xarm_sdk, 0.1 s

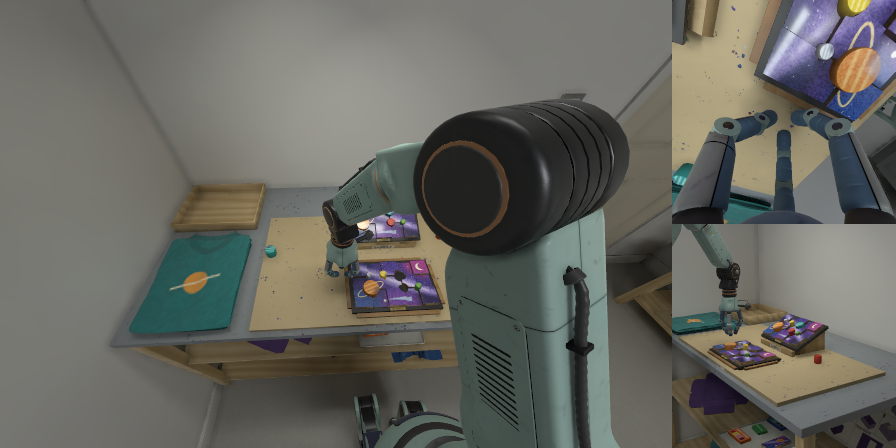R 411 168 75, 0 -1 -100, -100 5 0, 19, tips 0 -18 147, 15 9 147, -15 8 146. Base. Camera 53 207 678, 67 -4 -74, -6 -100 0
arm.set_servo_cartesian([411.0, 168.5, 74.8, 179.9, -0.4, -92.6])
arm.set_gripper_position(112)
arm.move_thumb(0.0, -17.5, 146.9)
arm.move_index(15.0, 9.0, 147.0)
arm.move_middle(-14.9, 8.4, 146.3)
base.move(0.0, 0.0, 0.0)

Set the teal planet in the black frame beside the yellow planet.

arm.set_servo_cartesian([410.6, 167.4, 75.1, 179.9, -0.3, -92.6])
arm.set_gripper_position(115)
arm.move_thumb(0.0, -17.6, 146.9)
arm.move_index(15.2, 9.0, 146.9)
arm.move_middle(-15.3, 8.1, 146.3)
base.move(0.0, 12.1, 0.0)
